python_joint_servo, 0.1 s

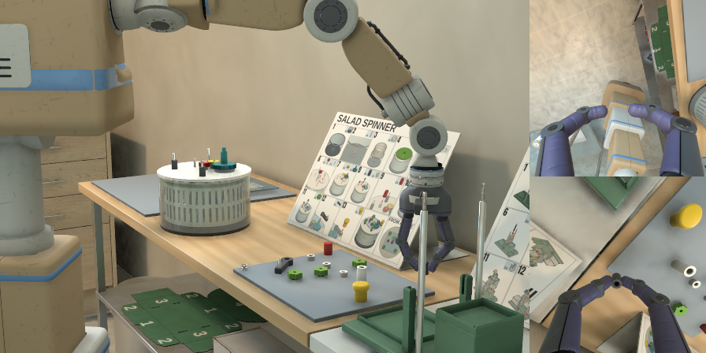R joints 62 92 -145 58 -7 33 11, 31 -746 58, 0 0 -100, 27 96 0, 10, tips 0 -15 146, 0 11 147. L joints 106 5 -121 62 -72 28 -105, 480 176 252, -2 1 -100, 32 -95 -2, 26, tips 0 22 130, 0 -21 130. Torso joints 635. Base. Camera -1320 -586 500, 97 9 -21, 9 -100 -1
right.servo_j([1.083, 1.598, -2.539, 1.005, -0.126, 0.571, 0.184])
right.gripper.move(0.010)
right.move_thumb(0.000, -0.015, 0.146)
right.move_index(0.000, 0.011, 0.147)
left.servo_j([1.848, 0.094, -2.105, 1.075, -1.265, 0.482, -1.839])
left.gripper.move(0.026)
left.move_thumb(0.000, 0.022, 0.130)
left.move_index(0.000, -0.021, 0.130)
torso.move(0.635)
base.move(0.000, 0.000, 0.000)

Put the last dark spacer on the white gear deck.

right.servo_j([1.087, 1.600, -2.528, 1.007, -0.145, 0.569, 0.172])
right.gripper.move(0.000)
right.move_thumb(0.000, -0.009, 0.143)
right.move_index(0.000, 0.001, 0.143)
left.gripper.move(0.027)
